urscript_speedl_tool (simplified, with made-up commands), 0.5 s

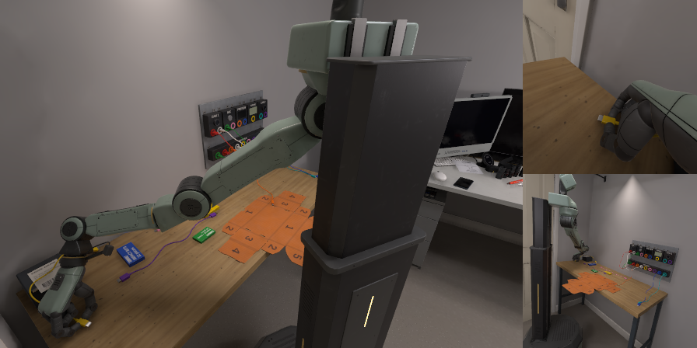R -496 690 450, 20 98 -7, -34 0 -94, 1, tips 23 41 128, 25 69 129, 8 52 79, -14 50 71. Base. Camera 689, 0 45 89, 100 0 0

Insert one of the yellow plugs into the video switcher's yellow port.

speedl(in_tool([0.026, -0.009, -0.163, -0.11, 0.18, 0.41]), a=5)
rq_move(255)
set_thumb([0.000, -0.011, 0.008])
set_index([-0.003, 0.010, 0.010])
set_middle([0.000, 0.002, -0.005])
set_ring([0.000, 0.006, -0.011])
set_base([0.000, 0.000, 0.000])
